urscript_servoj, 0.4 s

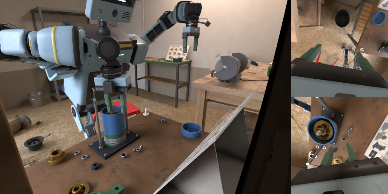R joints 137 48 -108 104 -74 83 -67, 493 -240 186, -2 5 -100, 86 51 1, 40. L joints -2 132 43 99 127 -91 34, 455 335 349, 0 0 -100, 0 -100 0, 110. Torso joints 420. Base. Camera 935 -556 422, -65 68 -34, 73 68 -2
servoj([2.3903, 0.8365, -1.8868, 1.8182, -1.2892, 1.4498, -1.1775]) # right
rq_move(161) # right
servoj([-0.0344, 2.2982, 0.7453, 1.7258, 2.2159, -1.5918, 0.5962]) # left
rq_move(0) # left
set_torso([0.420])
set_base([0.000, 0.000, 0.0000])

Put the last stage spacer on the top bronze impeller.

servoj([2.0932, 0.8297, -1.8501, 1.4894, -1.0809, 1.3178, -1.5569]) # right
servoj([-0.0347, 2.2967, 0.7446, 1.7268, 2.2154, -1.5914, 0.5959]) # left
set_base([0.000, 0.000, -0.0001])
